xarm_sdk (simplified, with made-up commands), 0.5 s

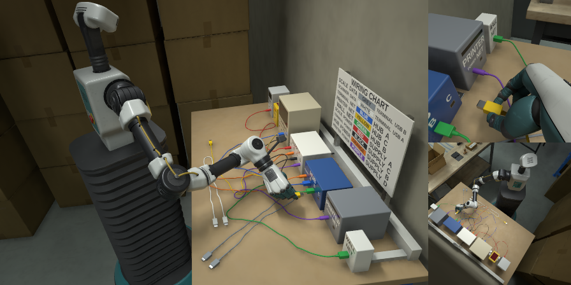R 381 -634 916, 50 -29 -82, -50 -87 0, 5, tips 17 32 124, 16 59 125, 7 45 63, -10 43 56, -22 42 51. Base. Camera -231 -1164 1658, 43 73 -53, 82 -56 -10
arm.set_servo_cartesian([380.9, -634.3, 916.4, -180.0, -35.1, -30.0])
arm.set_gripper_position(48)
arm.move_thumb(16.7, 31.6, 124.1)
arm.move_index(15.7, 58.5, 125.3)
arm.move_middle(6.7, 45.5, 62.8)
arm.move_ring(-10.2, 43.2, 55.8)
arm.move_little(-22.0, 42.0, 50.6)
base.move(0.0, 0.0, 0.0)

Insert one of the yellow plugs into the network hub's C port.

arm.set_servo_cartesian([417.8, -654.5, 891.3, -180.6, -33.8, -27.4])
arm.set_gripper_position(0)
arm.move_thumb(16.7, 48.1, 118.6)
arm.move_index(18.7, 41.0, 118.8)
arm.move_middle(6.7, 45.5, 63.0)
arm.move_ring(-10.7, 43.0, 55.6)
arm.move_little(-21.4, 41.2, 51.0)
base.move(0.0, 0.2, 0.0)
